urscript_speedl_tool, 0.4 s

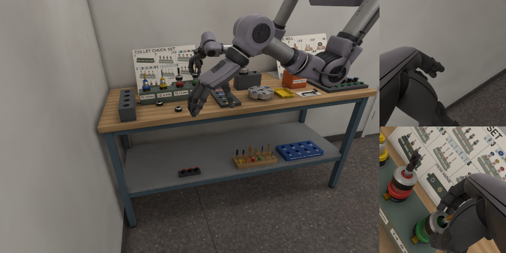R 15 389 1322, 0 100 -1, -59 0 81, 36, tips 15 22 124, 23 73 125, 5 73 125, -12 42 56, -28 40 51. L 51 272 588, 0 100 0, 99 0 17, 96, tips 15 12 123, 26 -105 124, 5 -106 125, -16 -106 122, -40 -102 103. Base. Camera 1357, -2 49 87, 100 5 0

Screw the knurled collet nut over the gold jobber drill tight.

speedl(in_tool([-0.002, 0.002, 0.000, 0.01, -0.01, -1.62]), a=5) # right
rq_move(149) # right
set_thumb([-0.001, -0.013, 0.002]) # right
set_index([0.000, 0.011, 0.001]) # right
set_middle([0.000, 0.011, 0.002]) # right
set_ring([0.000, 0.000, 0.000]) # right
set_little([0.000, 0.000, 0.000]) # right
speedl(in_tool([0.000, 0.000, 0.000, 0.00, 0.00, 0.00]), a=5) # left
rq_move(0) # left
set_thumb([0.000, 0.000, 0.000]) # left
set_index([0.000, 0.000, 0.000]) # left
set_middle([0.000, 0.000, 0.000]) # left
set_ring([0.000, 0.000, 0.000]) # left
set_little([0.000, 0.000, 0.000]) # left
set_base([0.000, 0.000, 0.000])
